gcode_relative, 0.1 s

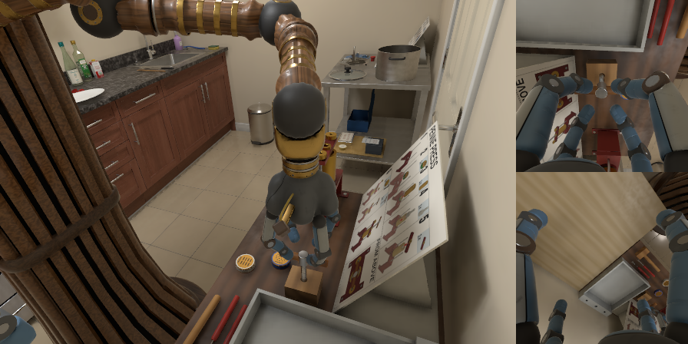R 550 -435 368, 0 0 -100, 0 100 0, 195, tips 0 -110 179, 109 0 179, 0 109 179, -109 0 179. L 668 50 141, 0 0 -100, -67 -75 0, 44, tips 0 32 178, 32 0 179, -1 -32 179, -32 0 179. Camera 809 -354 590, -41 74 -53, 90 43 -10

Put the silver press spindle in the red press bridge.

T2 G91 G1 X0.1 Y0.7 Z-7.7 A0.0 B0.1 C0.5 S44.7
